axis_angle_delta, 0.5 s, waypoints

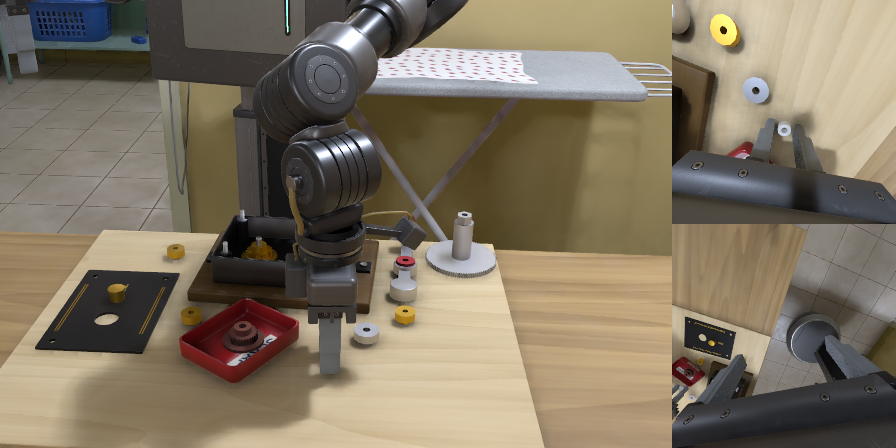R 457 -192 1138, 1 1 -100, -73 -68 -1, 110. L 683 292 904, 0 -1 -100, 96 29 0, 26. Base. Camera 1326 458 1390, -87 -22 -45, -25 97 1

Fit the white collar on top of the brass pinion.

right position: 0.0 0.0 0.0
left position: 0.0 0.0 0.0; rotation: 0.90 0.43 0.03 0.2; gripper: 0.0
base: 0.0 0.0 0.0
